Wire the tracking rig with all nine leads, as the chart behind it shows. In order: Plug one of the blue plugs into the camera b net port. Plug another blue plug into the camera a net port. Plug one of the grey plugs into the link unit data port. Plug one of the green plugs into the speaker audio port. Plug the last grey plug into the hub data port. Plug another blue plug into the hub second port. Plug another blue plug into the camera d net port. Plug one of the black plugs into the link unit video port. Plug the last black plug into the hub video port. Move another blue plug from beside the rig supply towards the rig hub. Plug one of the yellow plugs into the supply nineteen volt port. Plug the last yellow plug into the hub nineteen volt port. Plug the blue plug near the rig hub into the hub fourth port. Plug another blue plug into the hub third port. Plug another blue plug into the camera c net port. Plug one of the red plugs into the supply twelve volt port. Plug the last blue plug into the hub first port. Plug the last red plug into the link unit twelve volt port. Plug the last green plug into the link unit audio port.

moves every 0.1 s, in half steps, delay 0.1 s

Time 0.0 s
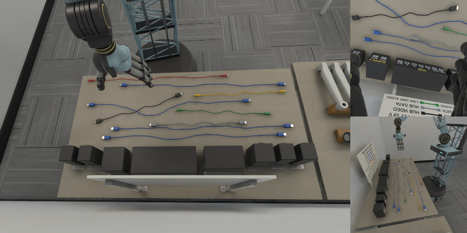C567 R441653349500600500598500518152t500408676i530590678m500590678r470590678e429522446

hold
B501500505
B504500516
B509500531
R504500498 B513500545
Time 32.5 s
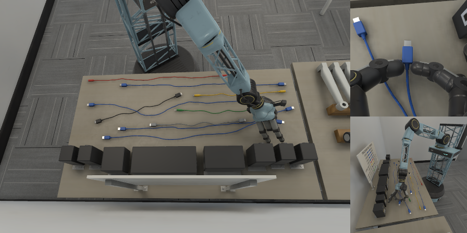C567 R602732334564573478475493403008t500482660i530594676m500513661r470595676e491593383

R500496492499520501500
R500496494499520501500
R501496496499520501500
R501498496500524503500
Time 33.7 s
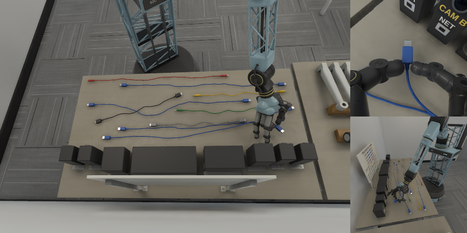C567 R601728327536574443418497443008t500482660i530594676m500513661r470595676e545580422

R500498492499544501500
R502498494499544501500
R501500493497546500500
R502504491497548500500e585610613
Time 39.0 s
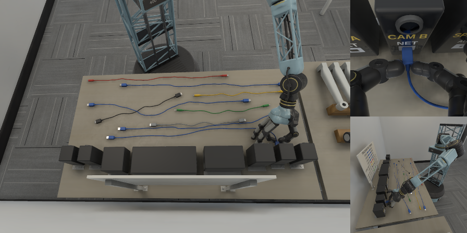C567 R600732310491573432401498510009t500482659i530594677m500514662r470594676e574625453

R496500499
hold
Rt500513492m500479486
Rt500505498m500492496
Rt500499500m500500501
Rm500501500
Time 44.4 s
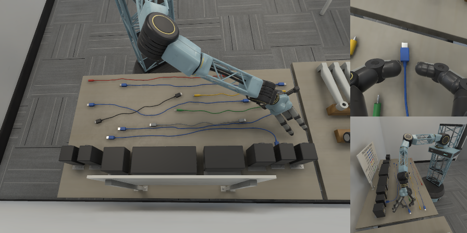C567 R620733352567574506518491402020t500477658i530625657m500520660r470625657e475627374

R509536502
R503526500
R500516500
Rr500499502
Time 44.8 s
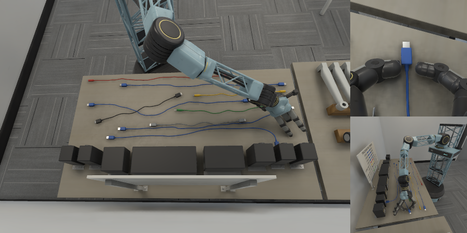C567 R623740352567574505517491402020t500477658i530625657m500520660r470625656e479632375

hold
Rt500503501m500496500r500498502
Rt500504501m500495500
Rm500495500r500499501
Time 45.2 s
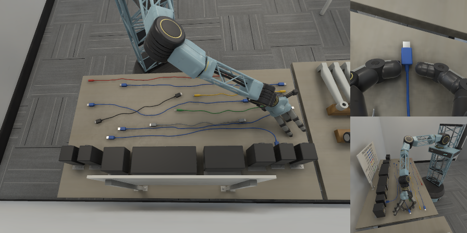C567 R623740352567574504517490402019t500478657i530625657m500520660r470626655e480632375

Rt500504500m500495499
Rt500503500m500495500
Rt500503500m500495500
Rt500501498i500499501m500495497r500497503
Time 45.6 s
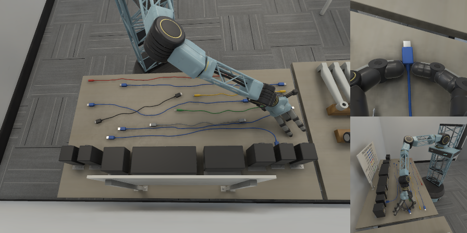C567 R623740352567574505518490402010t500481658i530625657m500514661r470626655e480632375

Rt500507495i500494505m500486491r500493506
Rt500513492i500493506m500479485
Rt500514492i500492506m500477484r500493506
Rt500516491i500492506m500476484r500493506
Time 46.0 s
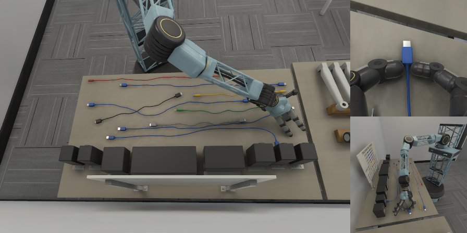C567 R623740352567574504517490402009t500481658i530618662m500513660r470625657e480631375

Ri500492506r500493506
Ri500492505
R501506501i500492505r500493506
Ri500492505
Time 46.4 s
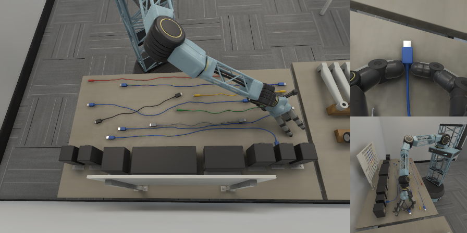C567 R623740352567574504517490402009t500481658i530609669m500513660r470624657e480631375

Ri500492505
R502506504i500492505r500493506
hold
hold
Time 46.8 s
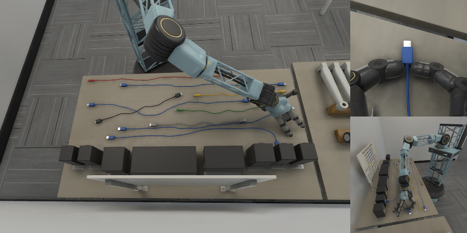C567 R623740352567574504517489402009t500481658i530600674m500514660r470624657e480631375

R500502503
R500498503
R502492504
R501484501r500492506
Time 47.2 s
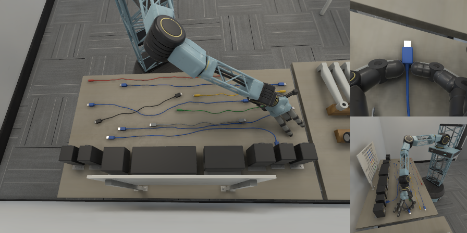C567 R623740352567574504517490402009t500481658i530598675m500513660r470622659e480630375

R500474497503502500500r500492506
R498466496503506500500t500515491m500478486r500492506
R498466493503514500500t500511494i500499500m500483490r500492505e509448502
R501472490501524501500t500509495i500498500m500487493r500492505e530420511
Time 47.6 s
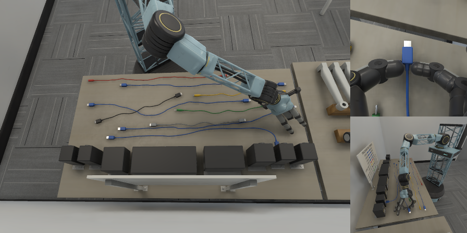C567 R623733351568574502512491401009t500481658i530598676m500513660r470611667e480622375

R501474490501528501500i500499500r500492505e555394522
R500478492500528500500t500510494i500498501m500485491r500492505e576384535
R498478487500528500500t500512493i500498501m500482489r500492505
R498482487501530501500t500513492m500480487r500492504
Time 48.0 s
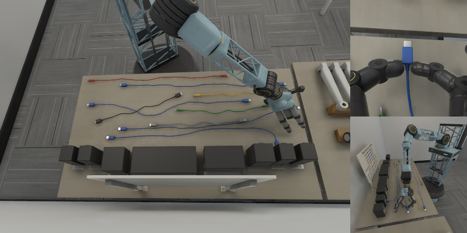C567 R623729349567573490493492401009t500481658i530596676m500513661r470603673e490606379

R499480486501530501500t500515491m500478486r500495502
R499478486500530500500t500516490m500476484
R498482485499530501500r500497501
R501482484499532501500
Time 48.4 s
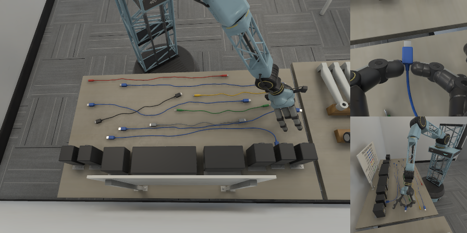C567 R622724345564573476471494404009t500481658i530594677m500514660r470596675e510586392

R501484487499532501500
R499486486499534501500
R501488484500536503500
R502488483500538503500
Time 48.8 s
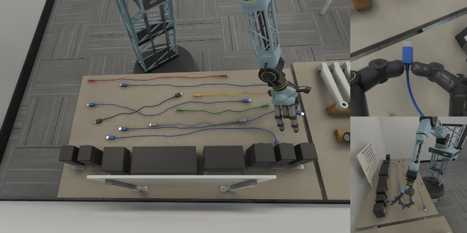C567 R622720341555573461446496416009t500481658i530594677m500514660r470594676e532576412

R502492480499540501500
R501496477499542501500
R500498473499544501500
R497500473499544501500
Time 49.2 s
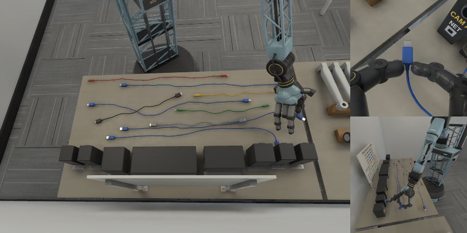C567 R622719337544574448426497433009t500481658i530594677m500514660r470594676e546576426

R500500473497544500500
R501502474499544501500
R502502470499546501500
R502504467497548500500e580616600
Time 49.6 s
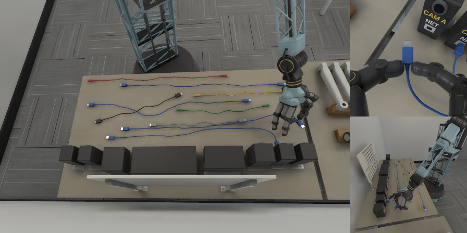C567 R621718330526574438408498460009t500481658i530594677m500514660r470594676e563586445

R502508467497548500500e564630581
R501512466497548500500e546634557
R502528467497538500500e527628521
R501552469497524503500e506608490
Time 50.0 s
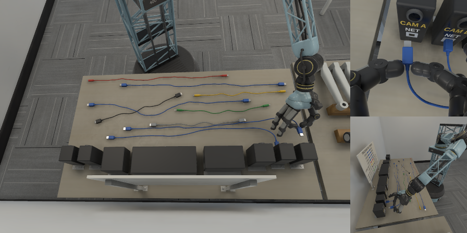C567 R622721321502574432400500497009t500481658i530594677m500514660r470594676e576616460

R499564475e499588477
R499550480t500515491m500477486e495556482
R496528486499500499500t500514492i500499500m500478487
R497510489t500513493m500480488r500499501
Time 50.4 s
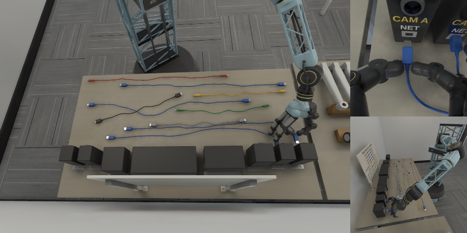C567 R622731317498573432400498501009t500481658i530594677m500514661r470594676e576628457

R497504492t500509495i500498501m500485492r500497501
R500502494i500499500m500487493r500498501
Rt500509495i500501500r500499500
Rr500501500
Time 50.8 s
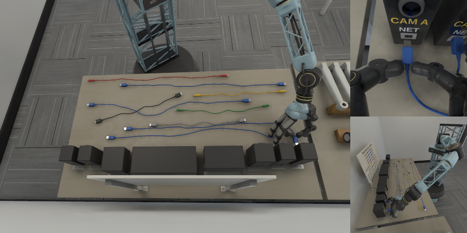C567 R621732315498573432400499501009t500481659i530592677m500513661r470593677e575630455

hold
R500498497500502500500
R500498494502504504500
R498498493502504504500
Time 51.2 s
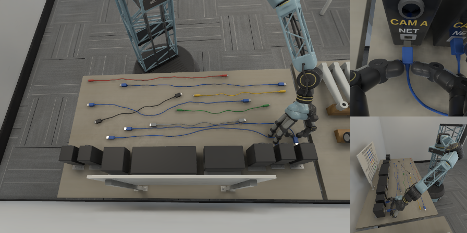C567 R621731315496573432400497503009t500481659i530594677m500513661r470595677e575631454

R498498493500502503500t500510495m500484491
R500498494t500512493i500500499m500482489
R501500493500502500500t500513492m500479487
R500500492t500515491m500477485
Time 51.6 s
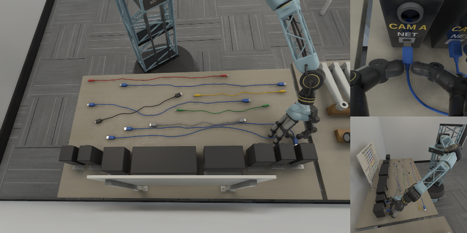C567 R621731314494574432400496505009t500481659i530594677m500514661r470595676e574632453

R500500492500498500500t500516490i500501500m500475483
R498498490m500475484r500499500
R498498487
R499498486t500517490m500474483
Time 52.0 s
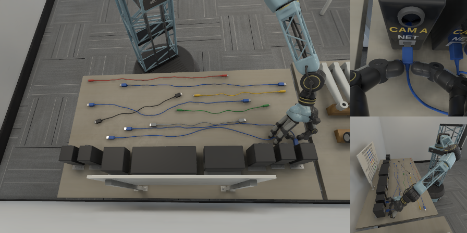C567 R621731312494574433400496504009t500481659i530595676m500513661r470595676e573633451

R499500486500502500500
R498498487500504500500
R498500485499506501500
R496500483499506501500
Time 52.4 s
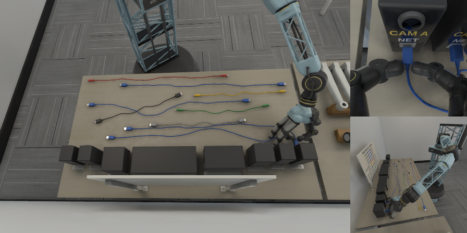C567 R622731311493574433400496507009t500481659i530595676m500514661r470595676e573634449

R495502482500506500500
R495502482500508500500
R493502481500508500500
R494502486
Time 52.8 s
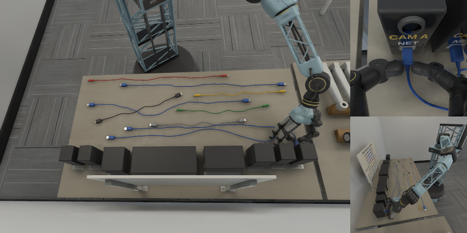C567 R622731310489574433401496512009t500482659i530595676m500514661r470595676e571638447

R493500496500498500500
R493500499500496500500
R493500499500498500500
hold
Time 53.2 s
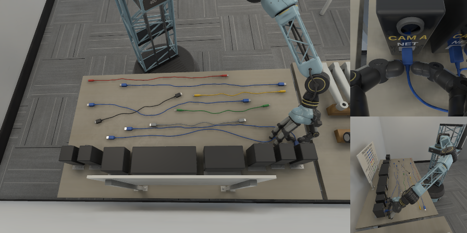C567 R622731310490573433401496511009t500481659i530595676m500513662r470595676e572638448

R496500499
hold
Rt500516490i500502499m500476483r500502499
Rt500509494i500513493m500486490r500513494
Rt500500498i500524485m500501496r500523487
Rt500496499i500522486m500507498r500526482
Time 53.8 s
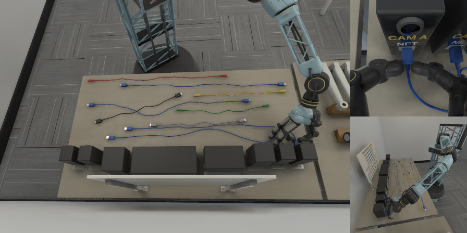C567 R621731310490573433401496511009t500481659i530598675m500513662r470599674e572637448

R497500500t500495500i500516489m500508499r500518486
Rt500496500i500509493
Ri500506495r500505496
Rm500501500r500504496
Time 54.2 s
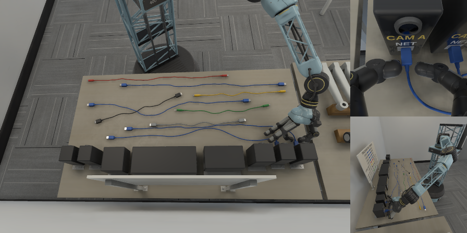C567 R621731310490573433401496511020t500477658i530622660m500520660r470622660e572637448

R502498507t500501500r500502498
R503494521m500499500
R514488542t500501500
R535482566
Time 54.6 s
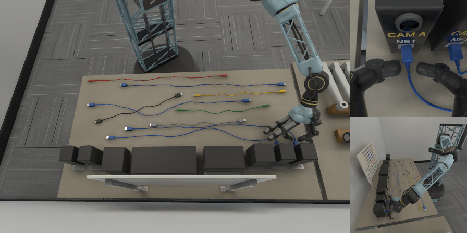C567 R621731312490574433401496511021t500477658i530625657m500521660r470625657e573636450

R546470578
R546450581500498503500
R524444567501492501500
R485460538501480501500
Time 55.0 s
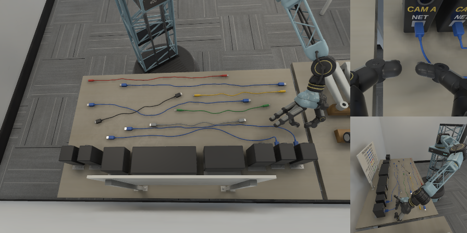C567 R630724328490573433401496510019t500478658i530625657m500520660r470625657e578630464

R453478517501472501500
R443486510501468501500
R446490513500468500500
R447494512500468500500
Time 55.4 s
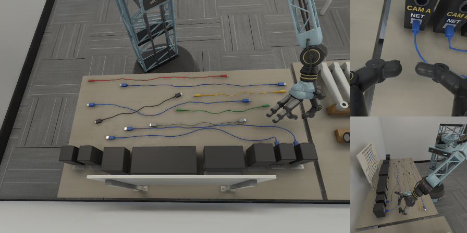C567 R623718333503574432401495490019t500478658i530625657m500520660r470625657e578609471

R447496509501468501500
R447496509501468501500
R448498510501466501500
R450502511501464501500
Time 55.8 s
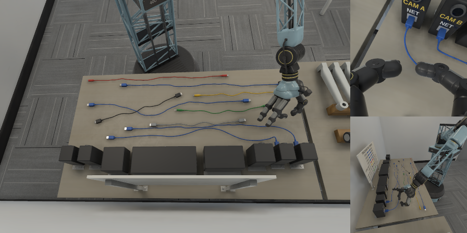C567 R612717336519573434406494466019t500478658i530625657m500520660r470625657e569586459

R448504510503462500500e412432395
R447508509503462500500e415450400
R444510509503460500500e412460403
R442510508503458500500e414470407
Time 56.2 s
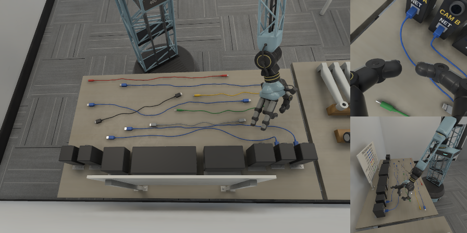C567 R601718339535573441419492442019t500478658i530625657m500520660r470625657e552571439

R442512508503458500500e410478409
R442512505503458500500e404486406
R441514501503458500500e400492408
R439512497503458500500e397498411
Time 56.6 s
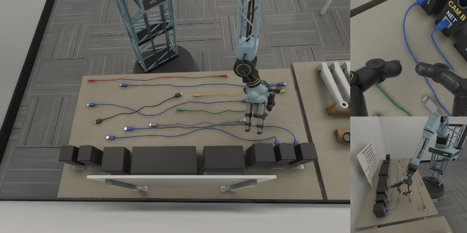C567 R588720341552573457444491417019t500478658i530625657m500520660r470625657e531566417

R436512494503456500500e399506418
R431514490501456499500e412514430
R428520487501456499500e445526448
R424524486501458501500e462532458
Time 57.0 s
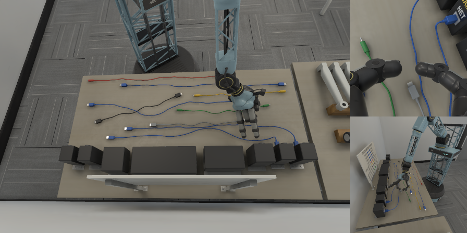C567 R577722341562573473470490405019t500478658i530625657m500520660r470625657e517567406

R423528488501460501500e462536458
R424526486501464501500
R440522487501474501500
R460516491501484501500
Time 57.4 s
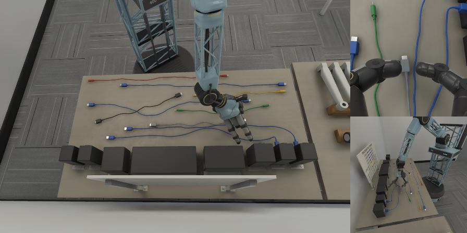C567 R560727339567574494502490401019t500478658i530625657m500520660r470625657e508575396

R481508494
hold
R497502497
hold
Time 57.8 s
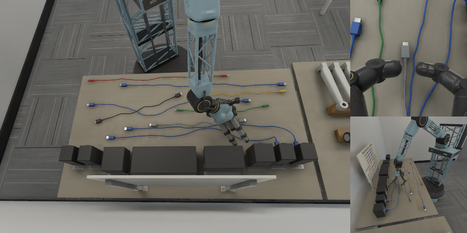C567 R557729338568574498507491401019t500478658i530625657m500520660r470625657e507576395

hold
hold
R506506500
R513516501500502500500
R520530502500504500500
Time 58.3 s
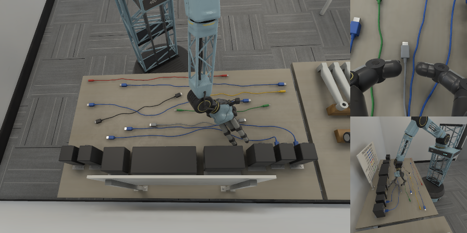C567 R557730338567574498507491401019t500478658i530625657m500520660r470625657e507577395

R526538501500506500500
R521538503
R513534501
R506526500
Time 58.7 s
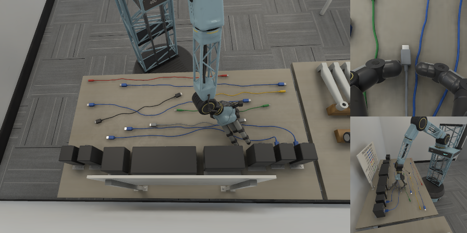C567 R562739339567574496504491400019t500478658i530625657m500520660r470625657e510584393

R501516501
R499508501
Rt500499500
Rt500500501m500498500
Rt500504501m500495500
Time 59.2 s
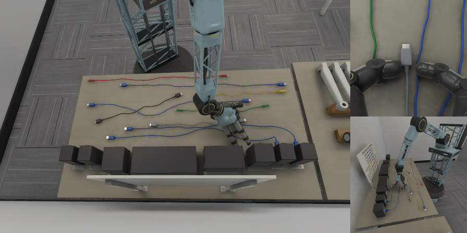C567 R562740338567574495504490401019t500478657i530625657m500520660r470626655e510586393

hold
Rm500495500
Rt500504500m500495500
Rt500500501m500499500
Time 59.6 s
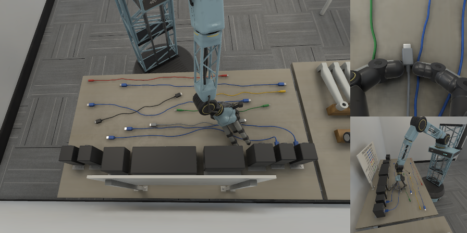C567 R562740339567574495504490401011t500481658i530625657m500515660r470626655e511586393

Rt500501498i500497502m500496497r500496504
Rt500502498i500495504m500495497r500494506
Rt500504498i500493506m500493497r500493506
Rm500493497
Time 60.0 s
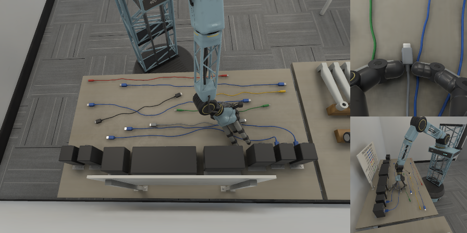C567 R562740338567574495504490401010t500481657i530621660m500514660r470626656e510586393

Rt500505498i500494505m500492496r500493506
Rt500506498i500495504m500491496r500493506
Ri500496503m500490495
Rt500507497i500497502
